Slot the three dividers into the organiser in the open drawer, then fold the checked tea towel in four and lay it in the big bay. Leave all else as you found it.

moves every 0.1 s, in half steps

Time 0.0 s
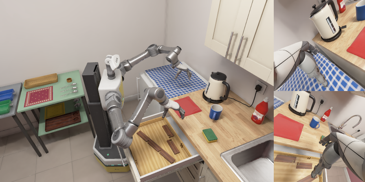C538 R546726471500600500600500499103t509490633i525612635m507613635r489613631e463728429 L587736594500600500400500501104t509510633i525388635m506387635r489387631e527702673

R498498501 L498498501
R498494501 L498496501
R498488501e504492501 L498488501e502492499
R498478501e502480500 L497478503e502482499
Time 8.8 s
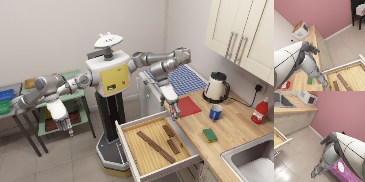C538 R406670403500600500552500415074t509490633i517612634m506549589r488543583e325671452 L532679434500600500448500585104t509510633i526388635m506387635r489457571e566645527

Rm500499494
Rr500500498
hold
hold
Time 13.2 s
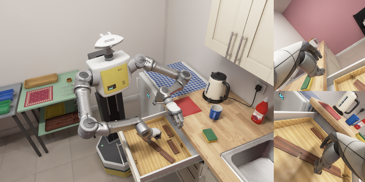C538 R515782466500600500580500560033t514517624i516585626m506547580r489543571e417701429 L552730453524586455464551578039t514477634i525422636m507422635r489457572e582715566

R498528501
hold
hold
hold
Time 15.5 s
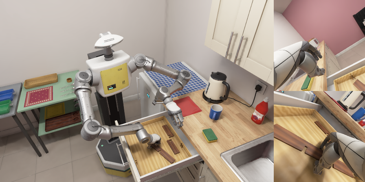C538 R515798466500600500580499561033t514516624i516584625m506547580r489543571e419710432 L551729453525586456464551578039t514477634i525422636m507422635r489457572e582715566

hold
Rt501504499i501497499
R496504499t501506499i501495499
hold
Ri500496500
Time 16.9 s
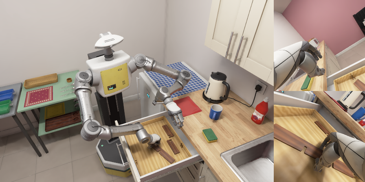C538 R515798465500600500580500560022t515523622i517576623m506547576r489543568e419710432 L552730453525586456464551578039t514477634i525422636m507422635r489457572e582715566

R498466501t500509499m500500497r500500497
R498448501t500510498i501492498m500500497r500500497 L496498501
R498430501t501510498m500500497r500501497
R497422497500504502500 L498496501
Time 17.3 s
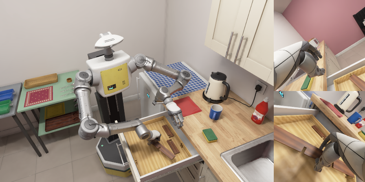C538 R515785465500600500580500560021t515524623i517575623m507547572r489544564e417704430 L551730453525586456464551578039t514477634i525422636m507422635r489457572e582715566

R496424493499512504500t501510497m500500497r500501497 L499494504
R492434480500526508500 L501492506496502499500
R488446471499538514500t501510497m500501497r500501498 L503490507492504498500
R488452462498546516500e492466492 L504488509492504498500
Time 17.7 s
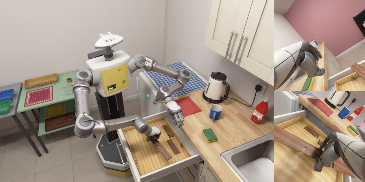C538 R513772460492600500591507541021t515524623i517575623m507548569r489545561e413695427 L552728454524584452466554577039t514477634i525422636m507422635r489457572e582715569

R488456462498548516500 L504486509492502498500
R489456460496548516500t501510498r500501499 L504486509492502498500
R489456460496548516500 L504488509492504498500
R487456460496550516500 L506488510492504498500
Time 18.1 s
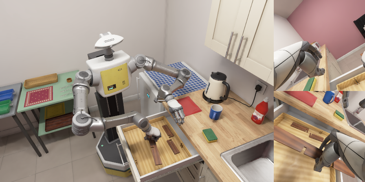C538 R511764452482598503598518509021t515524623i517575623m507548568r489546560e412689426 L553726455524582447468558575039t514477634i525422636m507422635r489457572e583714573

R489456460496550516500 L506486510492504498500
R489456460498548516500 L503486507492504498500
R491456461500548516500 L499488506490502498500
R502456464503548515500e528458502 L485488501488502497500
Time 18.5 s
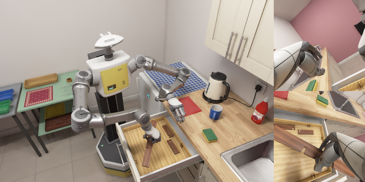C538 R508754443473596511591529472021t515524623i517575623m507548568r489546560e413682425 L555723457524578442471563572039t514477634i525422636m507422635r489457572e583715578

R514456468507548514500e534462506 L470488497486504497500
R519454470509548512500 L461488493485504494500
R523456472509548512500 L455488492485504494500e487534478
R523456472512548511500 L453490491485506494500e485534476
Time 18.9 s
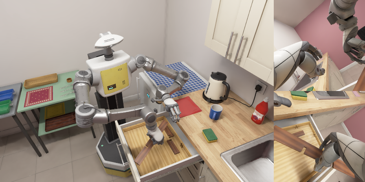C538 R513744436471590531569542441021t515524623i517575623m507548568r489546560e420674427 L546720455525569432476572565039t514477634i525422636m507422635r489457572e580721575

R523456472512548511500 L453488489483506494500e481534475
R523454472510548510500 L453488489483504494500
R523456472510548510500 L451490491485504494500
R523456472512548511500 L451490491485506494500
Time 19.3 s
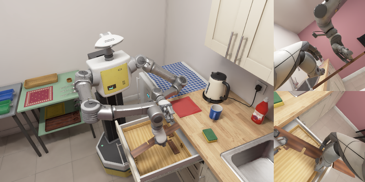C538 R518735431477585547543552426021t515524623i517575623m507548568r489546560e428670430 L537718452525560424481580557039t514477634i525422636m507422635r489457572e575729570

R520458474512546511500 L454490487485506494500
R515466481508536508500 L458496478486504497500e477526468
R509478488505524505500 L462506469490502498500e476522462
R502486492501512502500 L470510469
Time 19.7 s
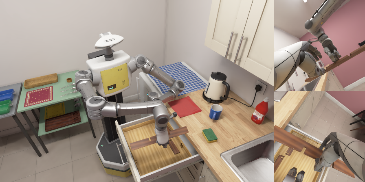C538 R523728427487580559517560422021t515524623i517575623m507548568r489546560e435667434 L528718446525552418485586549039t514477634i525422636m507422635r489457572e570735563

L479510475
R498498501498500500500 L489504487
L495500497
hold
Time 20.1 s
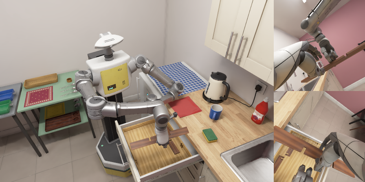C538 R523728427488580558516560421021t515524623i517575623m507548568r489546560e436666434 L526719443525552418485586549039t514477634i525422636m507422635r489457572e567737559

hold
L502506492497500497500t500499500i500503499m500501500
L505514481495500497500t501496500i500506499m500505500
L507520471495500497500
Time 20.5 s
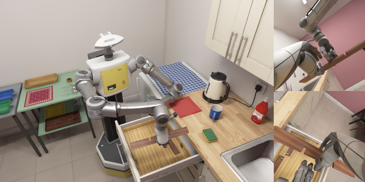C538 R523728427488580558516559421021t515524623i517575623m507548568r489546560e436666434 L527720441525550417486587548035t514475634i525425635m507424635r489457572e567739559

L511522463495500497500t501496500i500504500m500505500e491506486
L511522463t501497500i500503500m500505500e492502482
L508518467t500497500i500503500m500505500e492500482
L505510479t501497500i500504500m500505500
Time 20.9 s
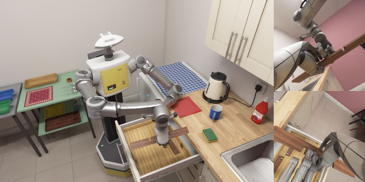C538 R523728427488580558516559421021t515524623i517575623m507548568r489546560e436666434 L530726432526547416487588545024t515471634i525430635m507431635r489457572e565740556

L500504492t501497500m500505500
L498500500t501496500i500504500m500505500
Rt501510497 Li500504500m500505500
Lt501497500i500504500m500505500
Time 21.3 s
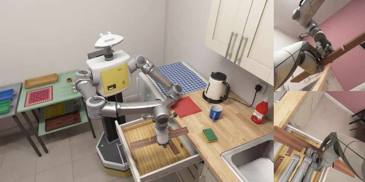C538 R523728427488580558516559421021t515524623i517575623m507548568r489546560e436666434 L530726432526547416487588545014t516467634i525435635m507438635r489457572e564740556

Lt501497500i500504500m500505500
Lt501496500i500504500m500505500
Li500504500m500505500
Lt500499500i500504500
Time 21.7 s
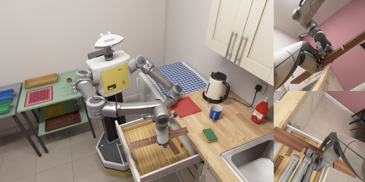C538 R523728427488580558516559421021t515524623i517575623m507548568r489546560e435666434 L530726432526547416487588546007t516464634i525439635m507442636r489457572e564740556

Lt500501500i500504500m500500499
Rt501507498i501494499 Li500504500m500499499
Rt500503500i500498500 Lt501495499i500501500m500503499
R498496501t500499500i500501500 Lt501485496i499504498m499508497r500500497
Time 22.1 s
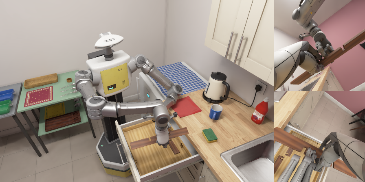C538 R523728427488580558516559421022t515524623i517575624m507548568r489546560e436666434 L530726432526547416487588546006t516465634i526442636m507443635r489457572e564740556

R498494500 Lt502478493i498508496m499511495
R499494498t500498500 Lt502477492i498509496m499512494r500500497
R497488493i500501500 Lt502478492i498510496m499512494r500500497
R500480490t499497500i499504500m500499504r500499504 Lt502478492r500500497
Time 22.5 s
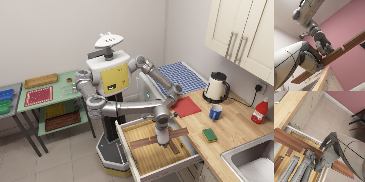C538 R523726425488580558516559421024t515522623i517577624m507548568r489546560e436666434 L530726432526547416487588546003t516462634i526443635m508444635r489456567e564740556

R506472483500498498500t499495500i499507500m500500506r500497507 L501498502504500501500t502478492r500500497
R514472476499492496500t499497500m500500506r500498508 L508502508508504500500t502478491r500499497
R531488481494478490500m500500506r500499506 L525508518520510501500t502478491r500499497
R550506489491466488500m500499505r500500504 L543514528533516499500t502478491m498513493r500499497e563426539
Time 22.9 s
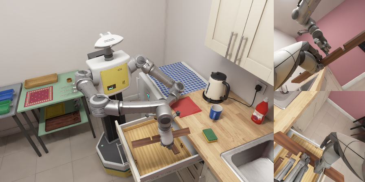C538 R529722420485582555528557423030t514519623i516583624m507548576r489544569e440665436 L534729434522557421489582556003t516462634i526443635m508444635r489455563e568736559

R559520493489458485500m500499505r500500503 L552518535541520501500t502478492r500499497e574400546
R563526496488454481500 L555520537543520502500t502478492e568386544
R555530500488454481500 L551512538543520502500t502478492i498508497r500499499e560374541
R548534507486454480500 L544502541541518501500t503477492r500499499
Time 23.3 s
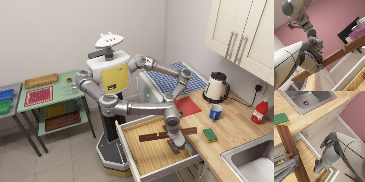C538 R542729419479588542560546434030t514519623i516583624m507547580r489544571e451671443 L546734443511579440499560580003t516463634i526444635m510444635r489454561e583712569

R534546520482456481500 L536482547534514504500t503477492
R520556537479456483500 L527462551529512507500t503477491
R512562546479454483500e475532484 L522450554527512506500t503477492m496513493
R509564549479454483500 L522448554525512506500t503477492
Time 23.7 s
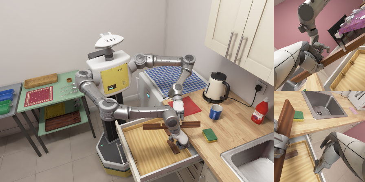C538 R548742426479596520584528454030t514519623i516583624m507547580r489544571e449677441 L552726455502591458506542591003t516463634i526444635m510444635r489454560e589685578

R508566553481456483500 L520448556525510506500t503477492
R507566557484454482500 L520450556526510504500t503477492m496514493
R501566568490452483500 L519450560527512500500
R496566579495452485500 L518448564527514498500
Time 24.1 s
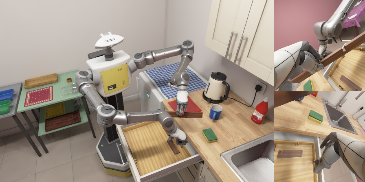C538 R550755436485599504597515480030t514519623i516583624m507547580r489544571e444687438 L557718467498596473512527595003t516462634i526444635m509444636r489454560e587659588

R495568585500452484500e490552500 L515450567528514496500
R495568585502454484500 L515452567528516494500
R494568579501456486500 L512456562528516494500
R494568569501460488500 L510460554526514496500e487466511
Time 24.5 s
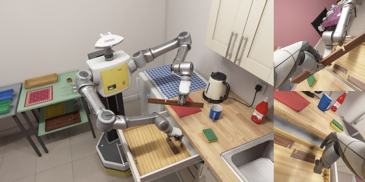C538 R550772456497600500598503519030t514519623i516583624m507547580r489544571e442698439 L561707484499600494524506597003t516463634i526444635m508444636r489454560e582646597

R496570544502474492500 L504472534517508496500
R497570522503488497500 L500486516509504498500
R496556509 L499496506504502499500
R498536501
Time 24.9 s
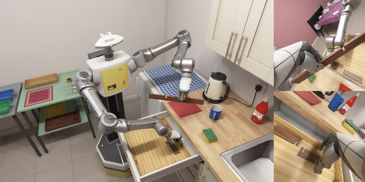C538 R550786460499600501596501528030t514519623i516583624m507547580r489544571e443708442 L562704487500600499527501596003t516463634i526444635m508444636r489454560e581643599

R496516501
R496502501
hold
hold
R498500500 Lt504477491i498507496m497514491
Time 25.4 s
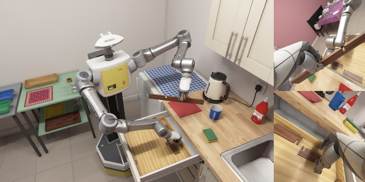C538 R550787460499600501596500527030t514519623i516583624m507547580r489544571e443709443 L562704487500600500527500596003t516463634i526444635m508444636r489454560e581643598

R498504500499500498500
R496514501
R496522501 Li498509497m501511494
R498532500
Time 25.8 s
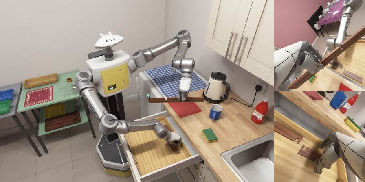C538 R550790460500600500596500527030t514519623i516583624m507547580r489544571e443712444 L562704487500600500527500596003t516462634i526442635m505445635r489454560e581643598

R498538500
R498534501498500500500 Li497509496m497514492
R498524501
R498514501
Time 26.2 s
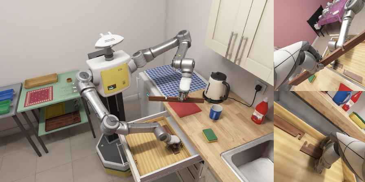C538 R550798460500600500596500528030t514519623i516583624m507547580r489544571e444716447 L562704487500600500527500596003t516462634i525443635m508444635r489454560e581643598

R496508501
R498504501
hold
hold
